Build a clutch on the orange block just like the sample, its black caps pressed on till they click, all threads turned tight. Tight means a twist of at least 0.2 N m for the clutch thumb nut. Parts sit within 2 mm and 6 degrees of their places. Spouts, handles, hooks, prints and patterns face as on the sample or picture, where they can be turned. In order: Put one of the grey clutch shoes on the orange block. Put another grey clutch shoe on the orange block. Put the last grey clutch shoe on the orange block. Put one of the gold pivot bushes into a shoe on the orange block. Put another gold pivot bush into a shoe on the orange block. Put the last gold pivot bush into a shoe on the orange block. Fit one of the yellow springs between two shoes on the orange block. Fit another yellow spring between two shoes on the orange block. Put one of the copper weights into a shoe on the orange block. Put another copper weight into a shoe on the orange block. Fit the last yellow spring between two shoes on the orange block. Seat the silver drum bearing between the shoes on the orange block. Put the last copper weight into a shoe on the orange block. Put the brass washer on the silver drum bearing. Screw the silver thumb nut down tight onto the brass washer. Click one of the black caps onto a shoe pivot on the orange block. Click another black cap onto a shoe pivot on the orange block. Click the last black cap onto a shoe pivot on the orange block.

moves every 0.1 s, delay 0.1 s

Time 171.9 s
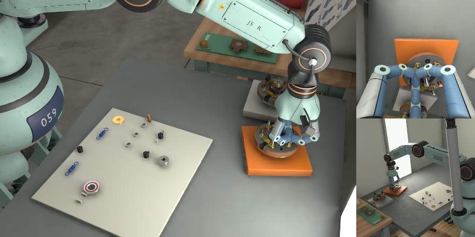C542 R569666416502600500413502549000t500493628i506504627m493504628e488576431

Rm511494494
hold
Ri490494495
hold
R499514501500499502500
R499507501
R499502501
R499498501m510494494
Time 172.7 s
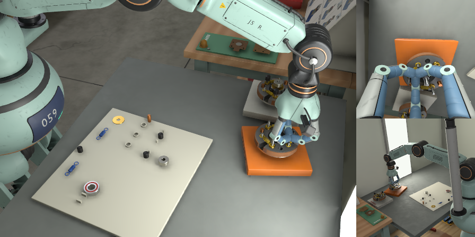C542 R569666416501600500413501549000t500493629i506503629m494503629e488575431

R499497501t500505497i492496495m509495494
Rt500498503i502502503m498502503
Rt500498502
hold
R500500500t500494500i506503500m494503500
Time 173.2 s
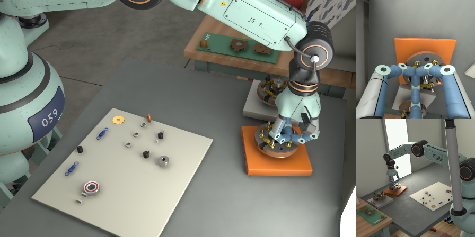C542 R569665416500600500413500549002t500491632i508505632m492505633e488574431

R500494500t500482500i516509500m484509500
R498488500t500482501i516509500
R492483498
R484481496500501500500t500495500
R470485493501503500500
